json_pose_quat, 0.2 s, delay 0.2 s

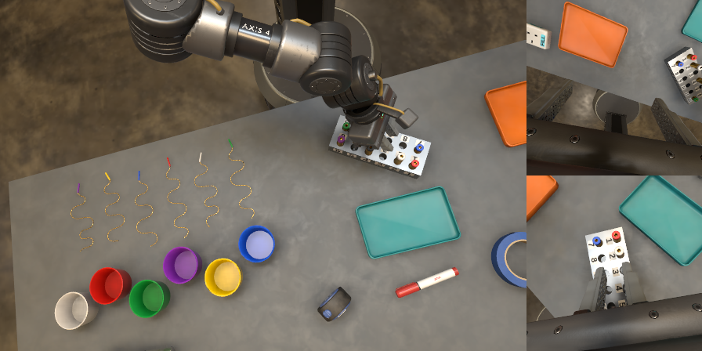R 626 -101 121, 34 37 -86, 74 -67 1, 23. L 617 182 289, 0 0 -100, 0 -100 0, 110. Camera 800 -336 865, -26 -4 -96, 35 93 -13
{"right": {"position": [0.626, -0.101, 0.121], "rotation": [0.102, -0.882, -0.393, -0.239], "gripper": 0.023}, "left": {"position": [0.617, 0.182, 0.289], "rotation": [0.000, 1.000, 0.000, 0.000], "gripper": 0.110}}

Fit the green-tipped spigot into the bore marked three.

{"right": {"position": [0.555, -0.146, 0.113], "rotation": [0.103, -0.882, -0.393, -0.237]}, "left": {"position": [0.617, 0.181, 0.289]}}
